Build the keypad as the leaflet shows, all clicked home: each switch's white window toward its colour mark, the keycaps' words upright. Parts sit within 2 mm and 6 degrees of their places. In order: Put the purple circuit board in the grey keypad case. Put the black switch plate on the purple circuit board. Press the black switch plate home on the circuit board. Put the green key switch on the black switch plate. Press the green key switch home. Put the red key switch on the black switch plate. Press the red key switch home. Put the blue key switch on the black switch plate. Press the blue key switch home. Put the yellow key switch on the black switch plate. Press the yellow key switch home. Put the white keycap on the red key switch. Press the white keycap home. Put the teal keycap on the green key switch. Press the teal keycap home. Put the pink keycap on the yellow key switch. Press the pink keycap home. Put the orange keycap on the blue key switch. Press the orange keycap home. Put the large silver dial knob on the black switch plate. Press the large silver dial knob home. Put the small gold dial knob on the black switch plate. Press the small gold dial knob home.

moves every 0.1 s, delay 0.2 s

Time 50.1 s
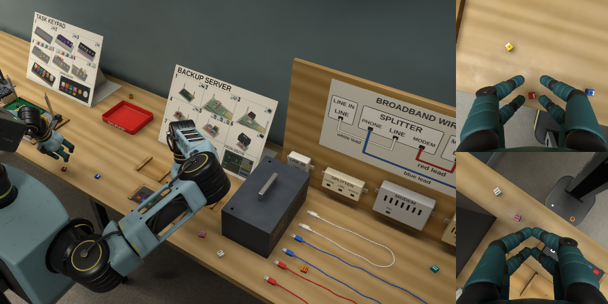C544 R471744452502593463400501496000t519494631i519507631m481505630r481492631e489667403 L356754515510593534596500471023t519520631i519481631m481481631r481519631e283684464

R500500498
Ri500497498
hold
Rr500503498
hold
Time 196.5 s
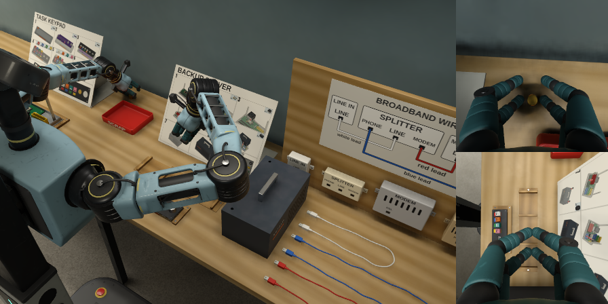C544 R467717496466592520554502584000t519494630i519507631m481506630r481493630e502673410 L397762622527584547586500450026t519521631i519479631m481479631r481521631e343694534

Lt500496500i500505500m500505500r500495500
hold
Lt500496500i500505500m500505500r500495500
Lt500496500i500505500m500505500r500495500
Lt500496500i500505500m500505500r500495500
Lt500496500i500505500m500501500r500499500
Lt500496500i500505500m500500499
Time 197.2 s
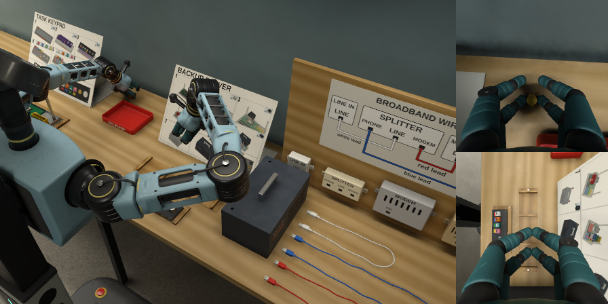C544 R467717496466592520554502584000t519494630i519507631m481506630r481493630e502673410 L397762622527584547586500450016t519517631i519484631m481484631r481516631e343694534

Lt500496500i500505500m500500499r500500499
Lt500496500i500505500
Lt500496500i500505500
Lt500496500i500505500
Lt500496500
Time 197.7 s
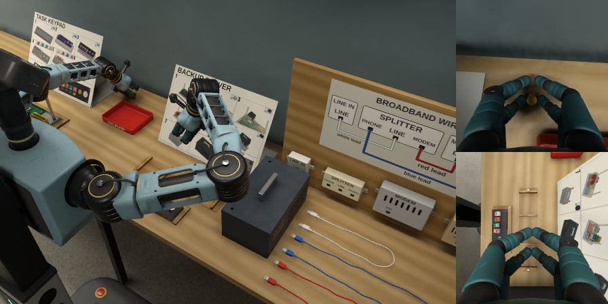C544 R467717496466592520554502584000t519494630i519507631m481506630r481493630e502673410 L397762622527584547586500450003t519510631i519491631m481484631r481516631e343694534

Lt500499500i500502499m500502499r500497499
Lt500497498i500507496m500507497r500492497
Lt500498498i500505497m500506498r500494498
hold
Ri500498499 L499498498t500498499
L499497498
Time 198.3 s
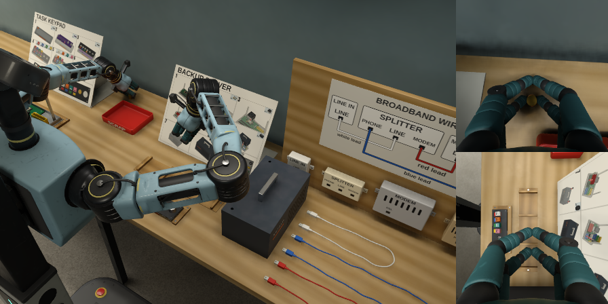C544 R467717496466592520554502584000t519494630i519507631m481506630r481493630e502673410 L397762622527584547586500450000t519508631i519495631m481485631r481515631e343694534

L500489497
Rt500501499i500497498 L501477494500501500500
L501473493
L500479494
Rt500502500
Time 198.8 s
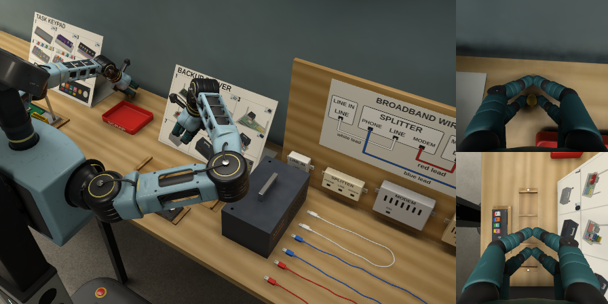C544 R467717496466592520554502584000t519494630i519508631m481506630r481493630e502673410 L398760622527584547586501450000t519508630i519495630m481485631r481515631e341692535

hold
hold
hold
Rt500502499
hold
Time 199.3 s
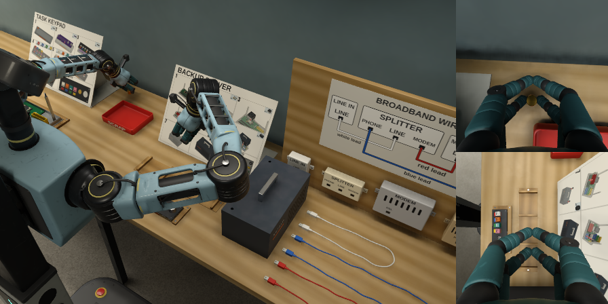C544 R467717496466592520554502584000t519494631i519507630m481506630r481493630e502673410 L398755621527584547586500449000t519508630i519495630m481485631r481515631e338689535

L502496493500501500500
L508490476500505500500i500503499
L514485456500509500500
L519486440500513500500
L521490431500515500500
L522494428499517500500
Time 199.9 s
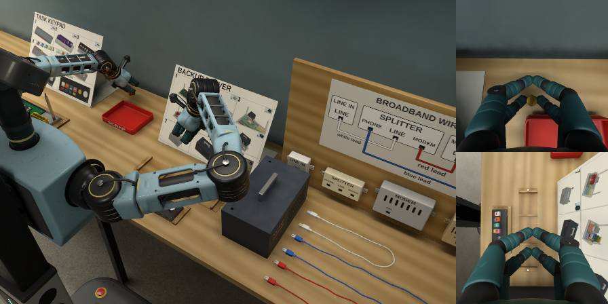C544 R467717496466592519554502584000t519494630i519508630m481506630r481493630e502673410 L401752613530584545583501444000t519508630i519495631m481485631r481515631e333685536

L523496428499519500500t500499499i500503498e481489497
L523496428499520500500
L523497428499521500500
L523496428499523500500
L523496428499524500500t500497500i500504499
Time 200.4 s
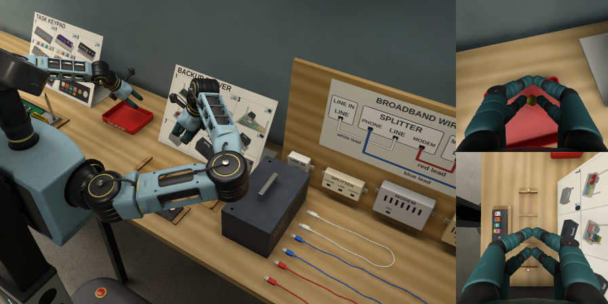C544 R467717496466592520554502584000t519494630i519508630m481506630r481493630e502673410 L410750587539584539569501428000t519508630i519495630m481485631r481515631e322680534

L523496428498525500500
L523496428499525500500e507497501
L523496429499525500500t500498499e512497502
L523496429499526500500e515494502
L524497429499526500500
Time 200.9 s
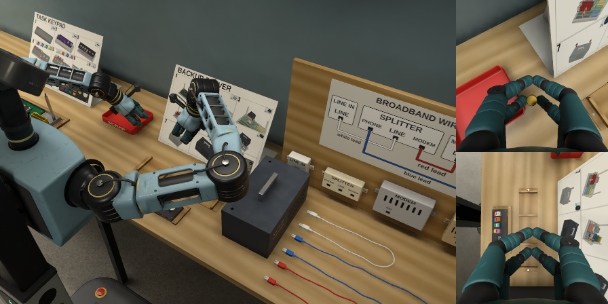C544 R467717496466592519554502584000t519494630i519508630m481506630r481493630e502673410 L421748555550584522539501408000t519508631i519495631m481485631r481515631e321678534

L524497428499526500500
L524496428499525500500i500503498
L523496429499525500500
L523496429499525500500
L523496429499524500500
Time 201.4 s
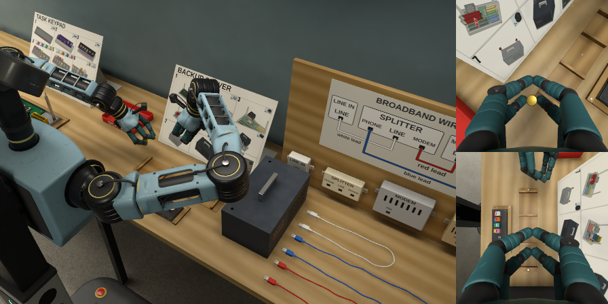C544 R467717496466592520554502584000t519494630i519508630m481506630r481493630e502673410 L431747526554584503504501400000t519508631i519495631m481485631r481515631e328677535

L523496429499523500500e542497497
L523495429499522499500
L523495429499521499500
L523496430499519499500
L522496432500518500500
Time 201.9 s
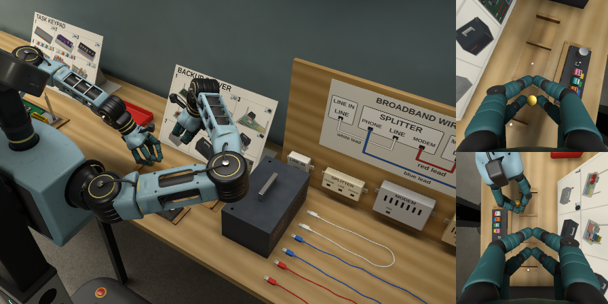C544 R467717496466592520554502584000t519494630i519508630m481506630r481493630e502673410 L441745497552584485472500404000t519508630i519494630m481485631r481515631e344676535

L521498435500516500500
L519502441499513500500
L516508451499510499500
L510517465499507499500
L506522479500505499500
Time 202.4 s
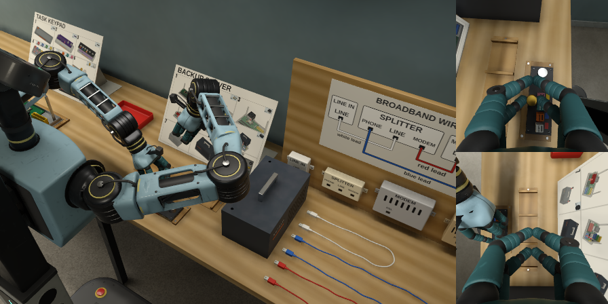C544 R467717496466592520554502584000t519494630i519508630m481506630r481493630e502673410 L451745470546585473450500413000t519508630i519494630m481485631r481515631e364677529

L502522490i500504499
L500517496
hold
L498504499
hold
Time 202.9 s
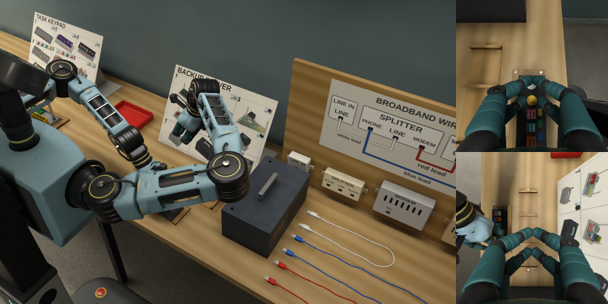C544 R467717496466592520554502584000t519494630i519508630m481506630r481493630e502673411 L453753463545584470445500416000t519508630i519495631m481485631r481515631e372682525

Li500503498
L499500500
hold
Ri500496499
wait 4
L498500501
hold
hold
Li500504499
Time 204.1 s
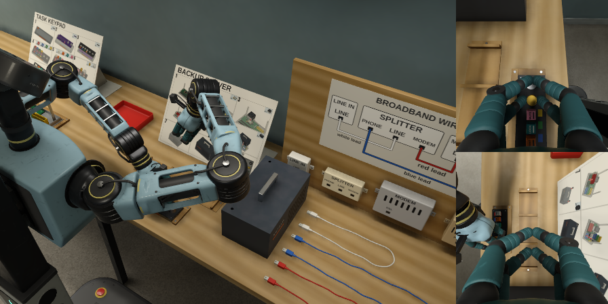C544 R467717496466592520554502584000t519494630i519507631m481506630r481493630e502673410 L453754463545584471445500416000t519508630i519494630m481485631r481515631e372683525

hold
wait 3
L499502500499500498500
L498505501498500496500e495505503
L498507501498500496500e495505503
L498508500
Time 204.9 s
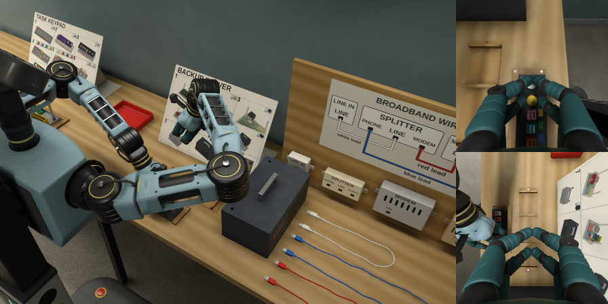C544 R467717496466592520554502584000t519494630i519507631m481506630r481493630e502673410 L453754463546584470445500416000t519508630i519495631m481485631r481515631e371683525

L498507499
L498506499
L499504500
hold
L499501500
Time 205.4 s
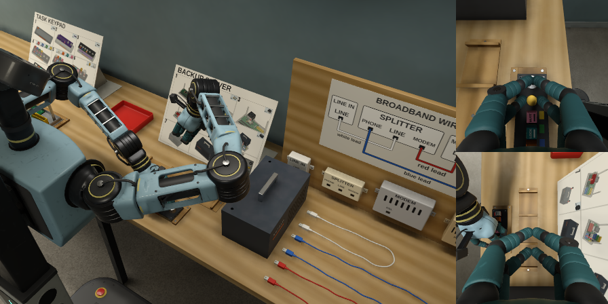C544 R467717496466592520554502584000t519494630i519507631m481506630r481493630e502673410 L453757463548582469445500416000t519508630i519495631m481485631r481515631e370685525

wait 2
Lt500500499i500501499m500504499r500496499
Lt500505501i500495500m500501500r500499500
Lt500510500i500488500m500498500r500502500
Lt500510500i500487500m500497500r500503500
Lt500507500m500497500r500503500
